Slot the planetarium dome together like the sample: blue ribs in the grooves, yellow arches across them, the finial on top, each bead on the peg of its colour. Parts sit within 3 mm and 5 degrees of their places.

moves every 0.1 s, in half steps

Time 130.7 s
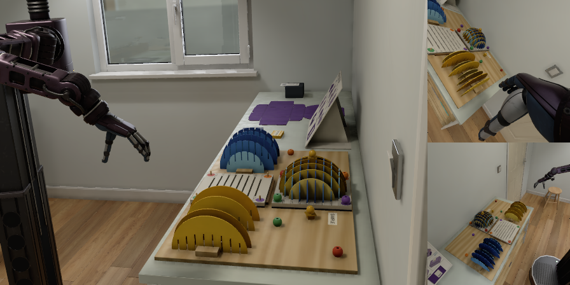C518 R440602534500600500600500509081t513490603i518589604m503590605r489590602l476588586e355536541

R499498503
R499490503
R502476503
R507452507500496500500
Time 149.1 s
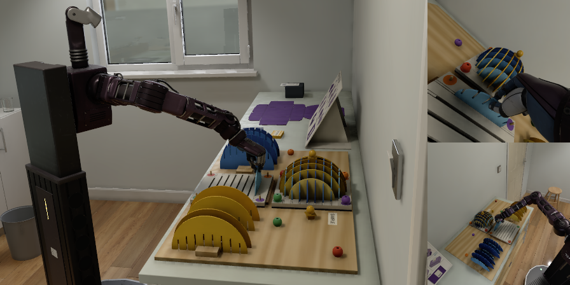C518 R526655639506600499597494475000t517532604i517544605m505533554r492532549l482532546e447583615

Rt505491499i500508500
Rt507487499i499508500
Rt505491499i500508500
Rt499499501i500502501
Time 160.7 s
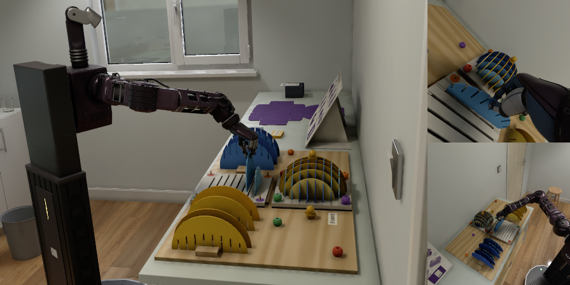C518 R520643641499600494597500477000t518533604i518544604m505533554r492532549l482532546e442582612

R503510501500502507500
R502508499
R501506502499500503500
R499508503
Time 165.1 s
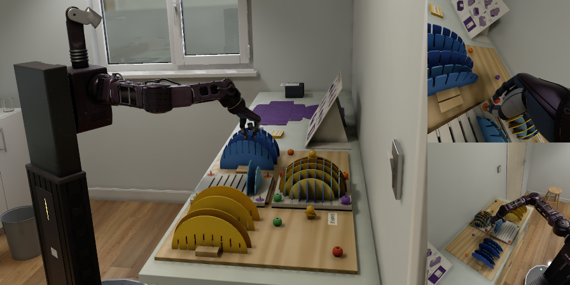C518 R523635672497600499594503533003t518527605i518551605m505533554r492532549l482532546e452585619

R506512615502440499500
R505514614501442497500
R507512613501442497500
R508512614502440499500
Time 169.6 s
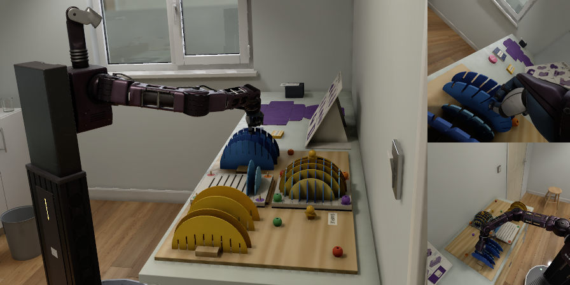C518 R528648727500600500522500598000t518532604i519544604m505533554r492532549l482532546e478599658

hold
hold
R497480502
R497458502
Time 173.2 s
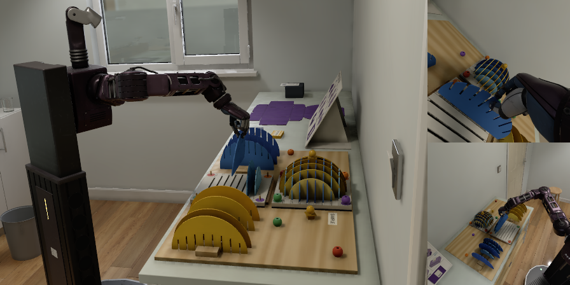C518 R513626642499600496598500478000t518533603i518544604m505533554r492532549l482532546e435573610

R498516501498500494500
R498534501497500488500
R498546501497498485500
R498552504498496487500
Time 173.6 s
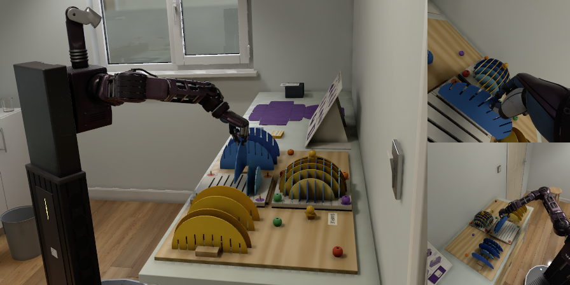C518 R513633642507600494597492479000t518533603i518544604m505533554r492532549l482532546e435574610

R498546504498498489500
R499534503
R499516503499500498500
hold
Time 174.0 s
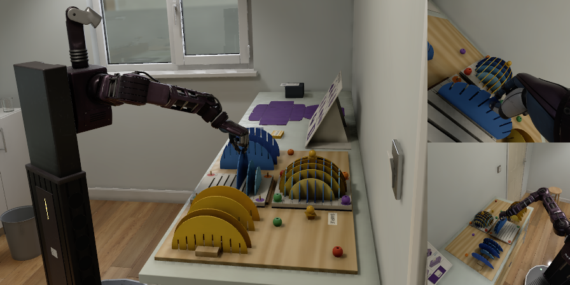C518 R514639642511599493597488480000t518533603i518544604m505533554r492532549l482532546e435576610

hold
hold
hold
hold
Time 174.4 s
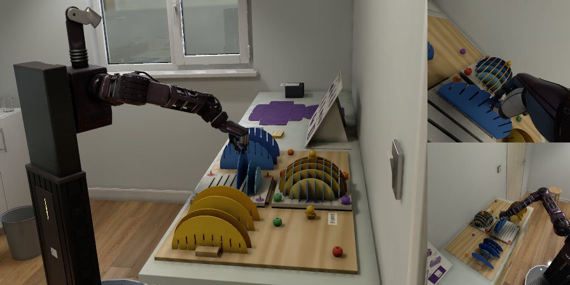C518 R514639642511599493597488480000t518533603i518544604m505533554r492532549l482532546e435576610

hold
R499502503499500498500
R501506502
R501510502497498499500
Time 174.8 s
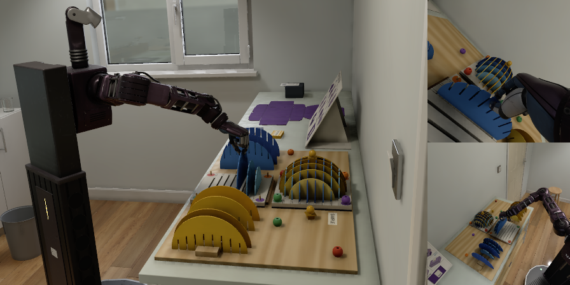C518 R514640642512599493597487480000t518533603i518544604m505533554r492532549l482532546e436576610

R501510502497498499500
R501510502
R501508502499500498500
R499506503
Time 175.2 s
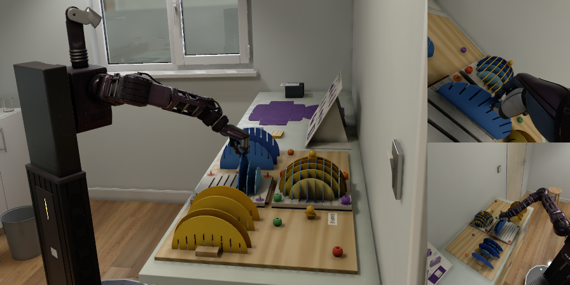C518 R514643642512599492597486481000t518533603i518544604m505533554r492532549l482532546e437576610

R499506503
R499508503
R501506504504500499500
R500504507508500497500
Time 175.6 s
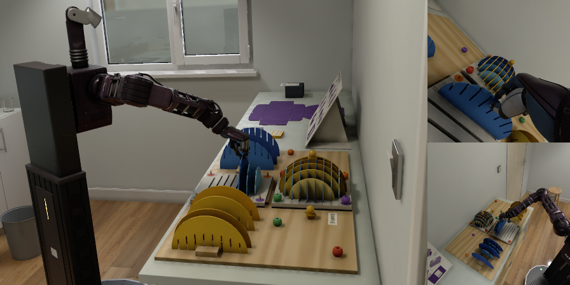C518 R514644643513599494597486481000t518533603i518544604m505533554r492532549l482532546e437577610

R498504501508500497500
R498506497507500500500
R497508495504500499500
R497510499
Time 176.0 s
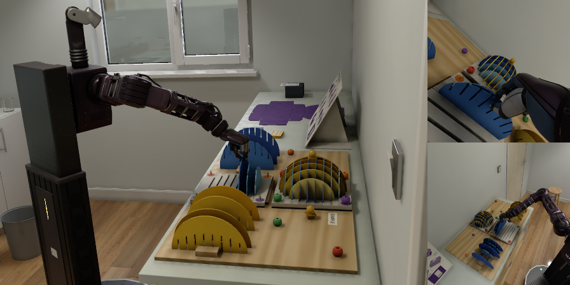C518 R514646642514599498597486480000t518533603i518544604m505533554r492532549l482532546e436577610

R498510501497500499500
hold
R499502503
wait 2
Rt503497500i500507500
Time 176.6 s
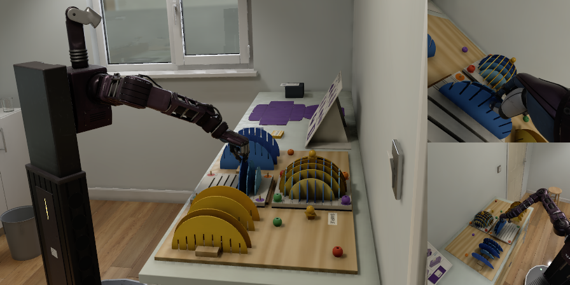C518 R514647642514599497597486480000t518533603i518544604m505533554r492532549l482532546e436578610

Rt505494500i500508500
Rt506493500i499508500
Rt502495500i500505500
Rt498499501i500501501
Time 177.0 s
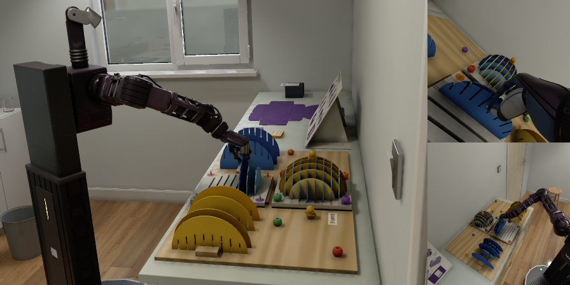C518 R514647642514599497597486480003t523527603i517553604m505533554r492532549l482532546e437578610

Rt496500502i501498501
Rt496500502
hold
hold
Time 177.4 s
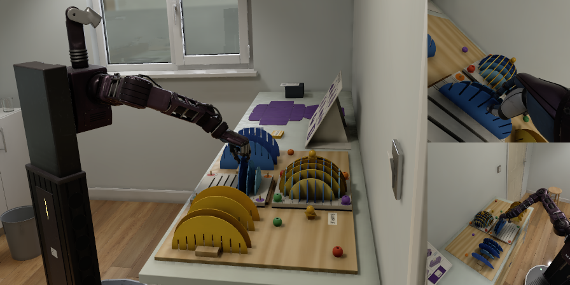C518 R514647642514599497597486480003t519527605i518551605m505533554r492532549l482532546e437578610

hold
R498482501
R499460503
R502428513498494501500
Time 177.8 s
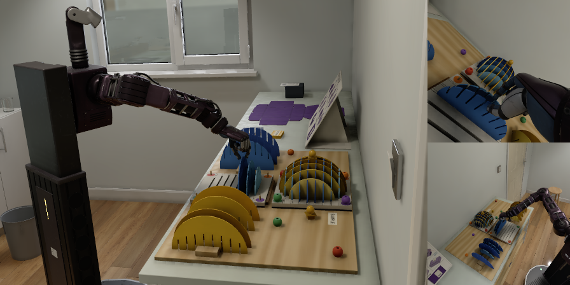C518 R514641642514599497597486481003t518527605i518551605m505533554r492532549l482532546e435576610

R502410529499484503500e487480499
R506434556498466504500
R509474580498450504500
R512502592498442504500
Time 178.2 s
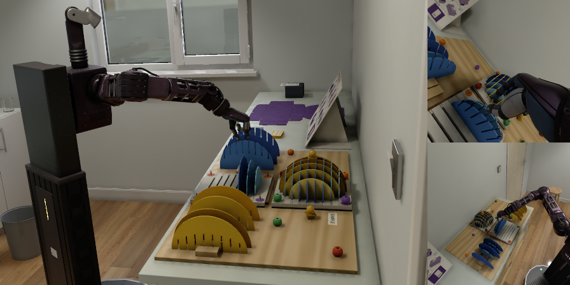C518 R516630655512599499599489509003t518527605i518551605m505533554r492532549l482532546e436573610

R513512594498442504500
R512516592496442505500
R511516593496442505500
R512516595498440504500
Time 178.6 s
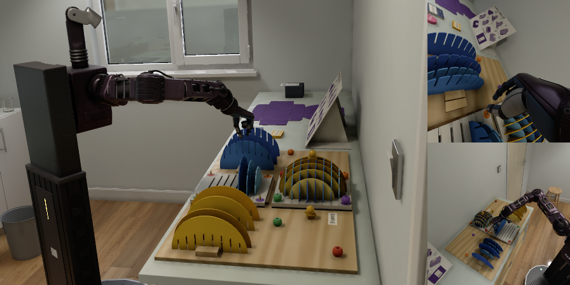C518 R519634674508600500586493550003t518527605i518551605m505533554r492532549l482532546e447577616

R511516593498442504500
R511516593498442504500
R511516593496440505500
R511516593496442505500
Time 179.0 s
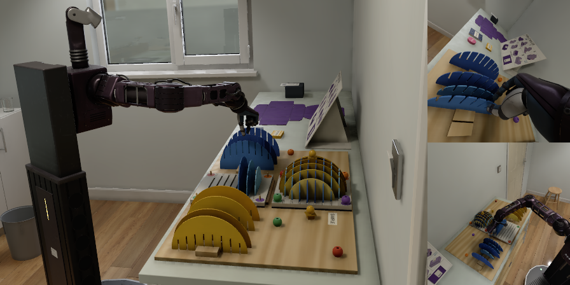C518 R521637694503600501558497582003t518527605i518551605m505533554r492532549l482532546e459586625

R511514591498444504500
R509512580498450501500
R507510565498458501500
R502506544498472501500
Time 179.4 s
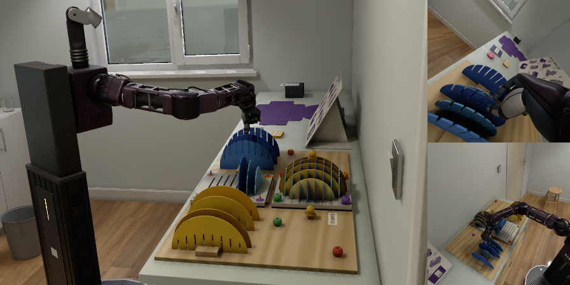C518 R524640710501600500527499596003t518527605i518551605m505533554r492532549l482532546e470596640

R500504526498482501500
R499500513
hold
hold
hold
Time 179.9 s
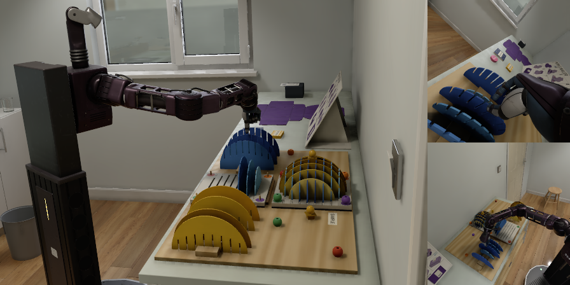C518 R524641712500600500522500598003t518527605i518551605m505533554r492532549l482532546e472598644

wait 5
R497500499
R496500498
hold
hold
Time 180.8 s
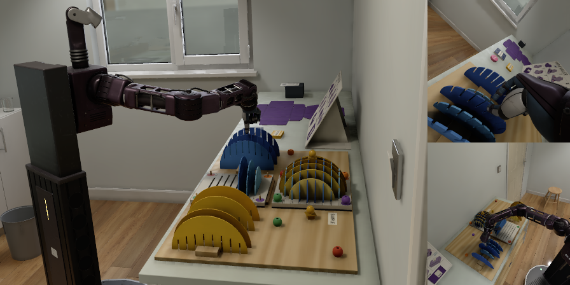C518 R524641712500600500522500598003t518527605i518551605m505533554r492532549l482532546e472598644

hold
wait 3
R500512500e500496500
R501524502
R500528500
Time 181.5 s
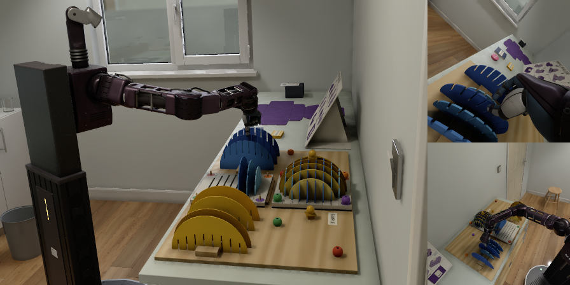C518 R524644712500600500522500598003t518527605i518551605m505533554r492532549l482532546e472597644

R498524501
R497514499
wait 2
R498498501
Rt500507499i499493499
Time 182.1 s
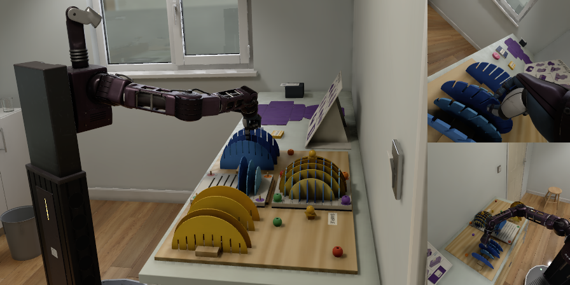C518 R524647712500600500522500598003t518527605i518551605m505533554r492532549l482532546e472598644

hold
hold
hold
Rt499504500i501496499
Rt499506500i501494499
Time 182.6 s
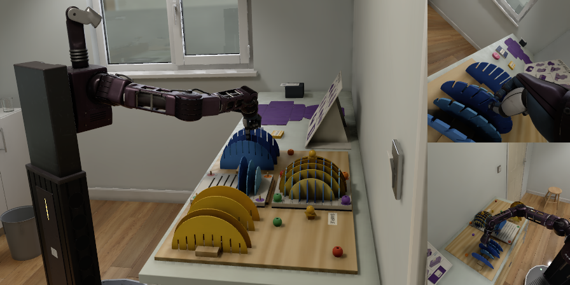C518 R524647712500600500522500598000t518532604i517545605m505533554r492532549l482532546e472599644

Rt498507499i500493499
Rt498508498i499492498
Rt499508496i498491496
Rt500509495i498495497
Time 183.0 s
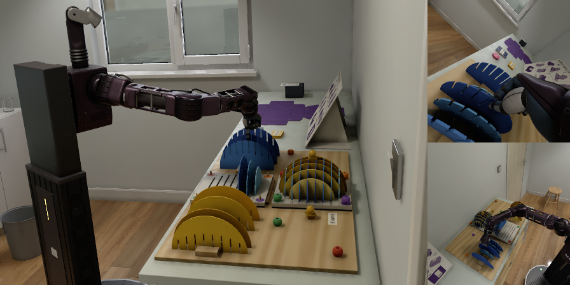C518 R524647712500600500522500598000t517533605i518544605m505533554r492532549l482532546e472598644

hold
hold
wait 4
R497498502
hold
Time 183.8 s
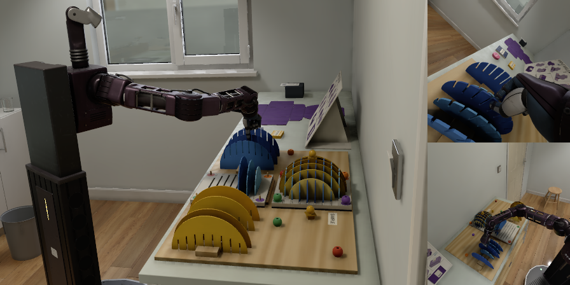C518 R524647712500600500522500598000t517534604i516545605m505533554r492532549l482532546e472599644

hold
hold
R498482501
R498460501
R497426499
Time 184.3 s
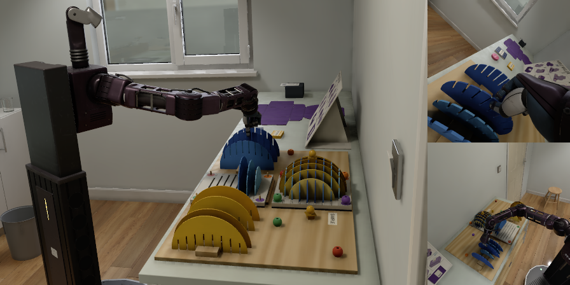C518 R524643712500600500522500598000t517534604i516545605m505533554r492532549l482532546e472598644

R496398498500502500500
R492384488500508500500
R490384473500518500500
R485406448500534500500
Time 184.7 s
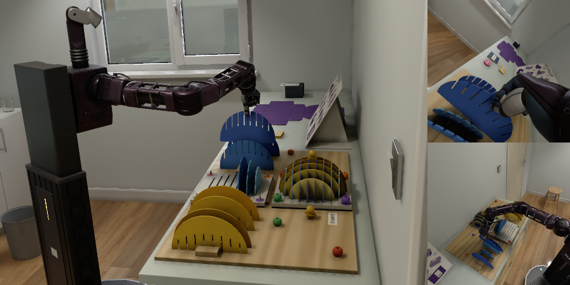C518 R523620709501600500528500596000t517534603i516546605m505533554r492532549l482532546e472592642

R481434427499548498500
R479460416499556498500
R479478416499556498500
R477486417499556498500
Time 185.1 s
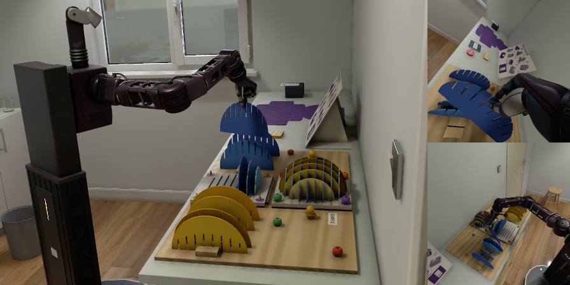C518 R519610692502600499562500578000t517534603i516546605m505533554r492532549l482532546e461586627

R477488417499556498500e440478441
R478488419499556498500e445486452
R480486418500556500500e443482456
R479488416500558500500e442470462
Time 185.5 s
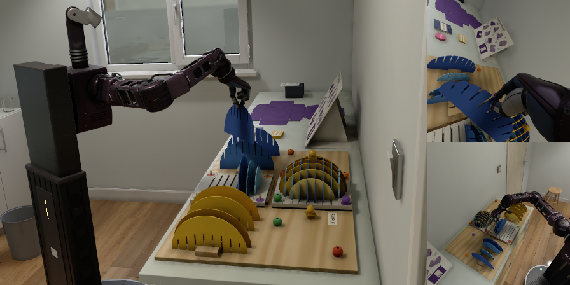C518 R515608674502600498589499546000t517534603i516546605m505533554r492532549l482532546e448581616

R479488416499558498500e439450468
R479486416499556498500e434432476
R480488418499556498500e435426485
R480504422497556499500e446444490
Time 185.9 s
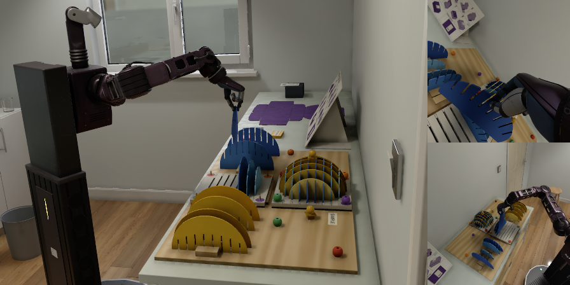C518 R510606655502600497600498505000t517534603i516546605m505533554r492532549l482532546e434568611

R482524428497550499500
R489550450499534498500
R494564476500518500500
R498556497
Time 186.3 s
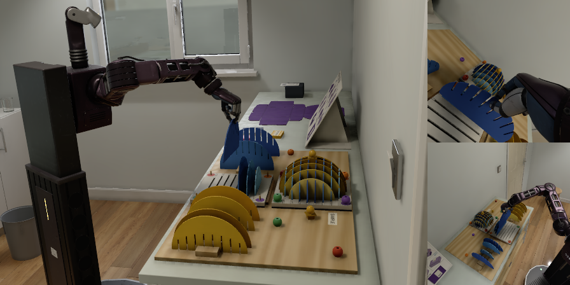C518 R507615643502600495598497479000t517534603i516546605m505533554r492532549l482532546e429565610

R499536503
R499516506
R498504504
hold
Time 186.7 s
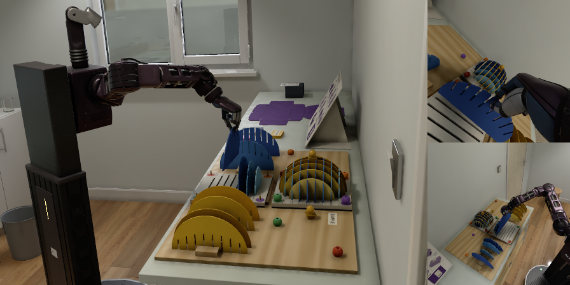C518 R507620644502600495598497478000t517534603i516546605m505533554r492532549l482532546e430566610

hold
hold
hold
R502498503
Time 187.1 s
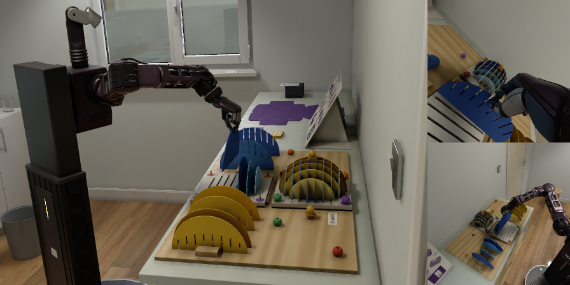C518 R507620643502600495598497478000t517534603i516546605m505533554r492532549l482532546e430566610

hold
hold
R499500503
hold
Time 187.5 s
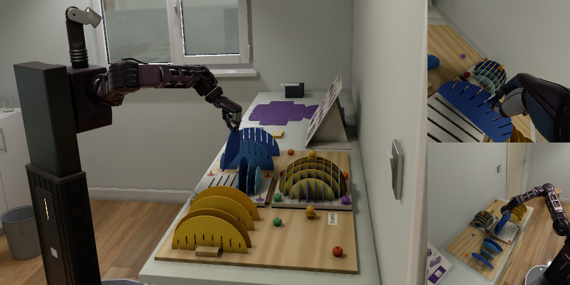C518 R508620644502600495598497478000t517534603i516546605m505533554r492532549l482532546e430566610

hold
R499512503499498496500
R498528504499496491500
R498542504498494489500
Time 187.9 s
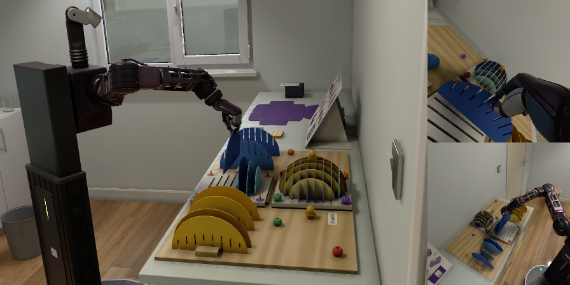C518 R508623644505600495598494480000t517534603i516546605m505533554r492532549l482532546e430567609

R498550504498494489500
R498554504499494491500
R499550503500494493500
R499540503
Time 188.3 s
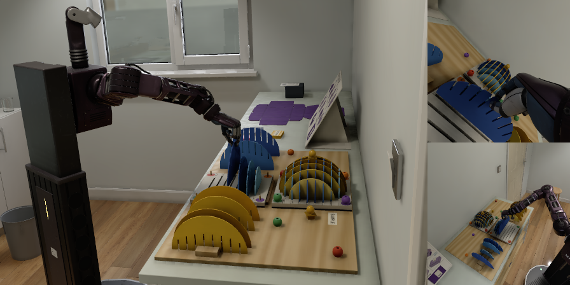C518 R508634644511599494598488484000t517534603i516546605m505533554r492532549l482532546e430570609

R498528504499498498500
R498514504
hold
hold
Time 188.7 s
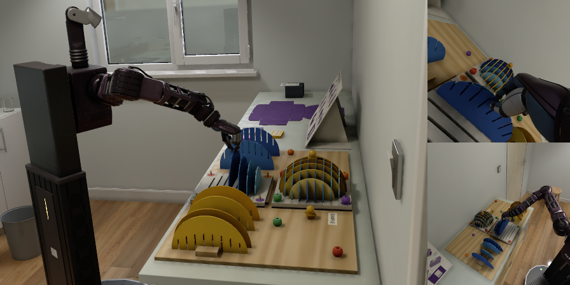C518 R508638644512599494598487485000t517534603i516546605m505533554r492532549l482532546e431571609

hold
hold
hold
hold
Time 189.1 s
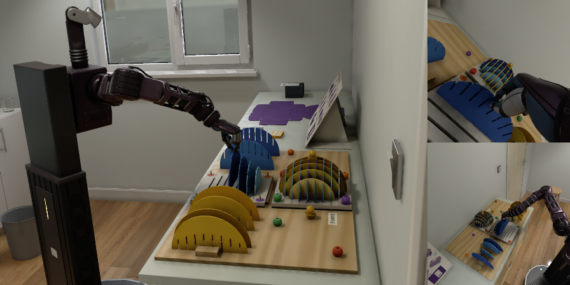C518 R508638644512599494598487485000t517534603i516546605m505533554r492532549l482532546e431571609

R499500503499500498500
R501504502499500496500
R501506502
R501508502499502496500
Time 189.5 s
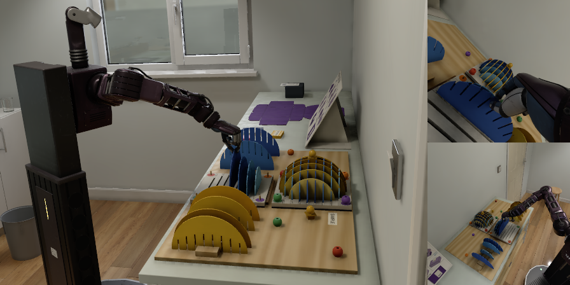C518 R508639644514599494598485485000t517534603i516546605m505533554r492532549l482532546e431572609

R501508502
R499506503498500497500
R499506503498500497500
R499506503
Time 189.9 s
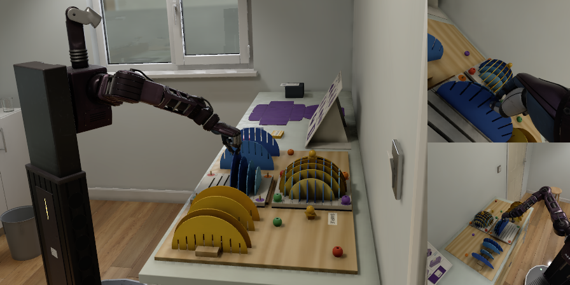C518 R508640644517598493597482485000t517534603i516546605m505533554r492532549l482532546e432573609

R499506503
R499508503
R499508503
R499506506504500499500
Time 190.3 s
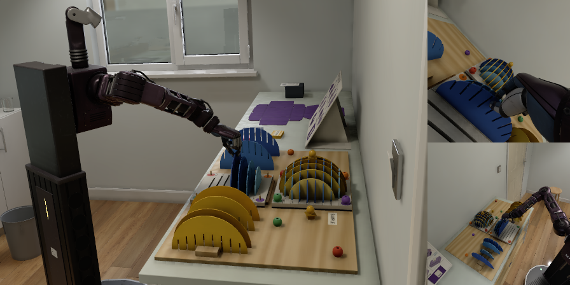C518 R508642644517598493597482485000t517534603i516546605m505533554r492532549l482532546e432574609

R500504507508500497500
R498504501508500497500
R498506497506500498500
R499508496504500499500
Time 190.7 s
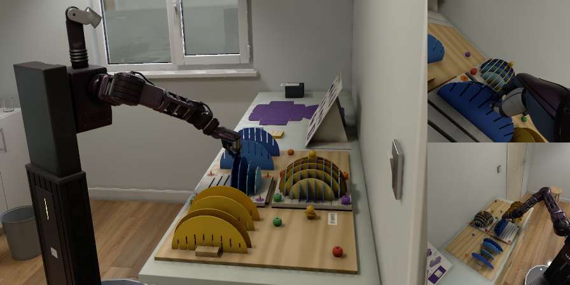C518 R508643644518598498597482484000t517534603i516546605m505533554r492532549l482532546e431575608

R499510498500500500500
R498510501
R499506503498500501500
hold
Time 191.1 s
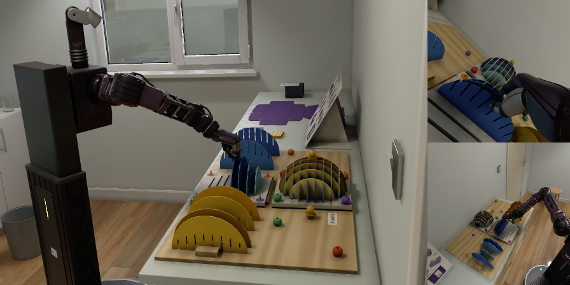C518 R508646643518598498597482484000t517534603i516546605m505533554r492532549l482532546e432575608

hold
Rt503496500i500504500
Rt506493500i499508500
Rt508490499
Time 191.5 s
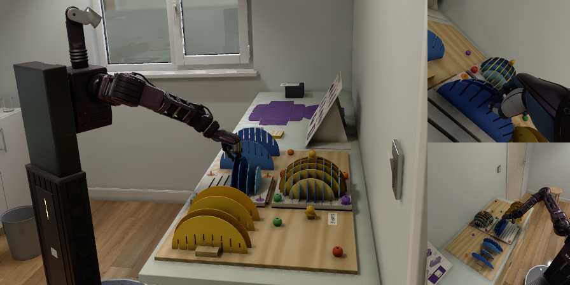C518 R508646643518598498597482484000t521530603i516550605m505533554r492532549l482532546e432575608

Rt503494500i500506500
Rt498499501i501501500
Rt495501501i502498500
Rt496501501
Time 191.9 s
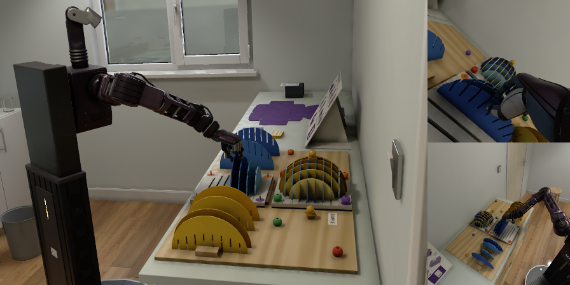C518 R508646643518598498597482484004t520527604i517552605m505533554r492532549l482532546e432575608

hold
Rt499500501
hold
hold
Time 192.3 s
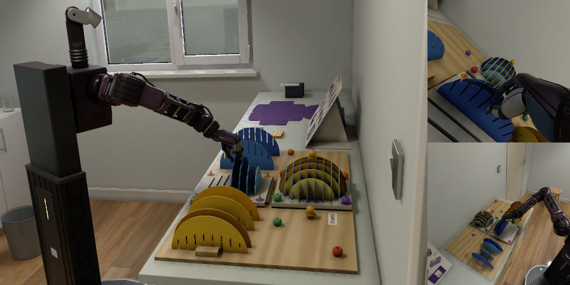C518 R508646643518598498597482484003t519527605i517551605m505533554r492532549l482532546e432575608

Rt499500500
R499500503
R499498503
R499482503
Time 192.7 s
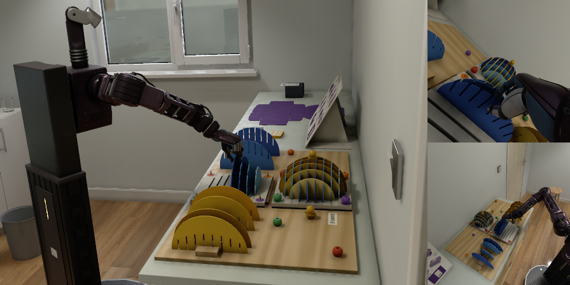C518 R508645643518598498597482484003t518527605i517551605m505533554r492532549l482532546e432575608

R499458503
R500424507500496500500e476476496
R502400518498490501500e477464501
R507406548497474502500
